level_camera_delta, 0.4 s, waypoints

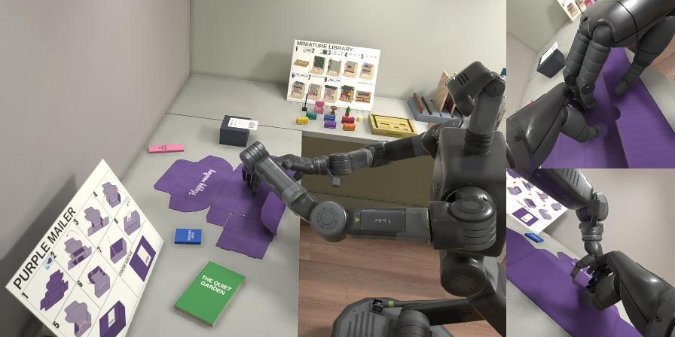R 147 814 1149, -68 74 -2, -74 -68 -1, 38, tips 13 23 123, 21 76 125, 4 76 125, -12 76 122, -28 78 109. L 86 861 1162, -1 100 0, -8 0 -100, 43, tips 13 -17 124, 20 -75 125, 4 -75 125, -12 -77 122, -28 -78 110. Base. Camera 1658, 5 56 83, 100 -9 0

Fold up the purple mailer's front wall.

R502491501500504492502t500497502i500500499m500500500r500500500l500500500 L499512499500500499498t502498500i501500500m500500500r500500500l500500500 B500500501
